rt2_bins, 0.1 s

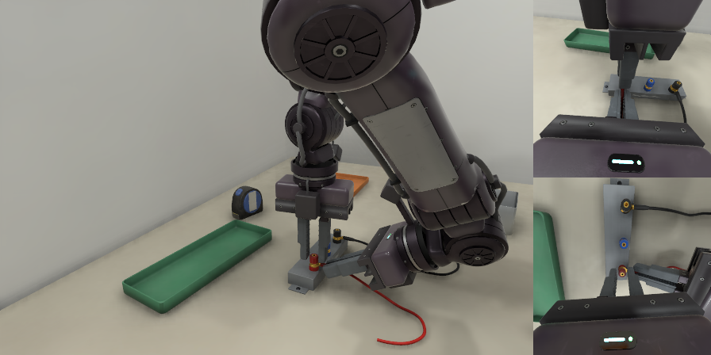R 462 -4 52, 0 0 -100, -99 -10 0, 19. L 428 -2 33, 87 -3 -50, -4 -100 0, 5. Base. Camera 261 497 358, 47 -83 -31, -88 -48 -3

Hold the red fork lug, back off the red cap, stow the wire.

0 128 128 128 128 128 108 191 128 128 128 128 128 128 255 128 128 128
